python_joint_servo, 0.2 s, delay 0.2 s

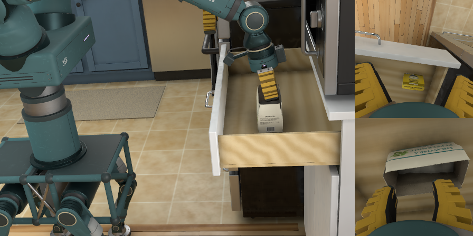R joints 7 73 3 50 -30 46 10, 756 -215 103, 20 0 -98, -1 100 0, 53. L joints -20 53 -9 89 -17 45 27, 595 37 203, 0 0 -100, 0 100 0, 87. Torso joints 101. Camera 724 -1391 631, -16 88 -45, 99 13 -11
right.servo_j([0.126, 1.278, 0.054, 0.873, -0.521, 0.811, 0.170])
right.gripper.move(0.053)
left.servo_j([-0.351, 0.927, -0.155, 1.545, -0.305, 0.789, 0.480])
left.gripper.move(0.087)
torso.move(0.101)

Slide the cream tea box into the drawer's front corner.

right.servo_j([0.101, 1.296, 0.056, 0.852, -0.510, 0.865, 0.183])
right.gripper.move(0.052)
left.servo_j([-0.350, 0.926, -0.155, 1.545, -0.305, 0.788, 0.479])
